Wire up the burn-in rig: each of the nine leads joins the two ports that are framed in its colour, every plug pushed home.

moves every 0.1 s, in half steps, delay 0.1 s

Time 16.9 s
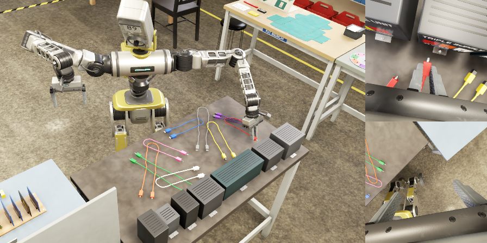C540 R396740551500600500402500479110e348697604 L617809585521595475425500434015e590737666

hold
hold
hold
L502500499
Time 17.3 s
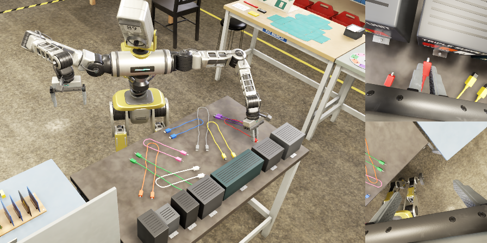C540 R396740551500600500402500479110e348697604 L617810585521594475425500434015e590737666

L504500499
L511500490502500499500
L519500481
L522500478503500501500
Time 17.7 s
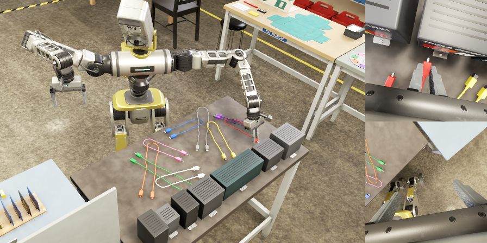C540 R396740551500600500402500479110e348697604 L618810584521595476425500434015e591737663

L519500481
L515500482
L515500482
L518498479
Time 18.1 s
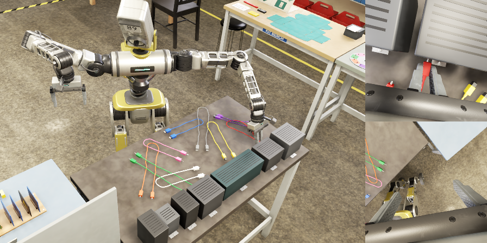C540 R395740551500600500402500479110e348697604 L621810580520595478425500434015e592736658

L523498474
L522502476
L518502479494500496500
L514502485
